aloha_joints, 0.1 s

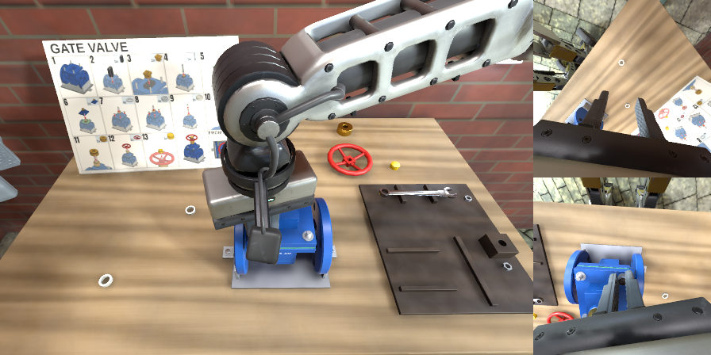R joints 107 13 -102 118 -79 76 -94, 292 7 163, 0 -1 -100, -29 96 -1, 12. L joints 145 73 -122 129 -65 97 -7, 301 284 274, 0 0 -100, 87 50 0, 43. Torso joints 353. Base. Head 0 49. Camera 118 0 475, 66 0 -75, 0 -100 0
[2.539, 1.274, -2.135, 2.258, -1.139, 1.698, -0.116, 0.39, 1.859, 0.225, -1.772, 2.066, -1.379, 1.329, -1.648, 0.11, 0.353, 0.000, 0.000, 0.000, 0.000, 0.849]

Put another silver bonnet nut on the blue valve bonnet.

[2.535, 1.275, -2.137, 2.261, -1.144, 1.694, -0.115, 0.39, 1.890, 0.210, -1.808, 2.060, -1.360, 1.286, -1.166, 0.06, 0.354, 0.000, 0.000, 0.000, 0.000, 0.849]
